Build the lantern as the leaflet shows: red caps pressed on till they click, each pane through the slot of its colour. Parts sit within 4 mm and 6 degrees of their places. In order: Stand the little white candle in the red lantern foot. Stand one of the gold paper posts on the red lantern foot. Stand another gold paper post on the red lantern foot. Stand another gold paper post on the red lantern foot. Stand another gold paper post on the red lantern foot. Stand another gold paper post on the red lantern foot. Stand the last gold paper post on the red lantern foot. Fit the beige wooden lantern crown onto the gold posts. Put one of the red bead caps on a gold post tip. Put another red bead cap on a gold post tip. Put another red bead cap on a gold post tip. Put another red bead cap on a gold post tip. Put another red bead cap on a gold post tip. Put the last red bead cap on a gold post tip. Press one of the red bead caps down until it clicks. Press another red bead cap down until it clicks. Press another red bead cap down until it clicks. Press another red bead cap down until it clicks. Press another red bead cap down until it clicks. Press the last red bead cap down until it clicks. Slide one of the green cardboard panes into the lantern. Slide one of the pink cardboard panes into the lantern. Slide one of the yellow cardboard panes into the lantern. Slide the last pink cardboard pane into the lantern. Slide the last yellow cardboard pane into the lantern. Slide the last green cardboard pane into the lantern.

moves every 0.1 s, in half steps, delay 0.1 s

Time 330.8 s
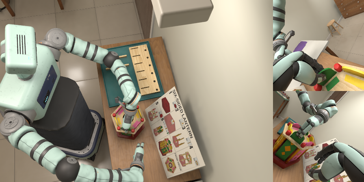C567 R510811302504595532528468590025t513521604i518558605m503559605e441742273 L493814331497600492515508599000t513469604i520456606m506456605e471791422

L498498501503500501500
L498500501
L497502499
L498502501
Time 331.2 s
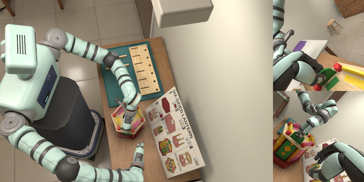C567 R510811302504595532528468590025t513521604i518558605m503559605e441742273 L493815331497600493515507599000t513469604i520456606m506456605e471791421

L499502503
hold
L497498502
hold
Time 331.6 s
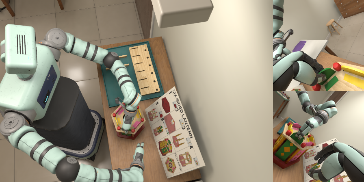C567 R510811302504595532528468590025t513521604i518558605m503559605e441742273 L493816331497600493515507599000t513469604i520456606m506456605e471791421

hold
L498500501
L498504501
L497506502
L498506504
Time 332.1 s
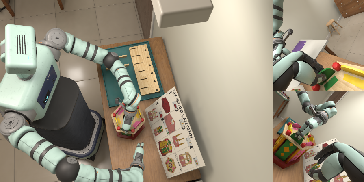C567 R510811302504595532528468590025t513521604i518558605m503559605e441742273 L493817331497600493515507599000t513469604i520456606m506456605e471792421

hold
L498500501
hold
hold
Lt501494498i499502499m499503498
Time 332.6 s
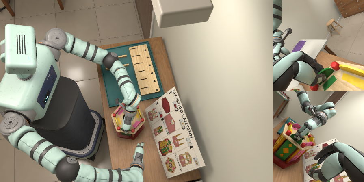C567 R510811303504595532528468590025t513521604i518558605m503559605e441742273 L493818331497600493515507599000t513469604i520456606m506456605e470792421

Lt500498500i500501500m500501500
Lt500501500i500499500m500499500
Lt500501500i500499500m500499500
Lt500502500i500498500m500498500
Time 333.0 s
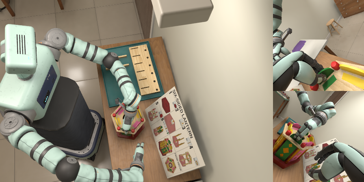C567 R510811302504595532528468590025t513521604i518558605m503559605e441742273 L493818331497600493515507599002t513470605i520455606m506456606e470792421

Lt500502500i501494501m500497500
Lt500505500i500490500m500493500
Lt500506500i500490499m500493500
Lt500503500
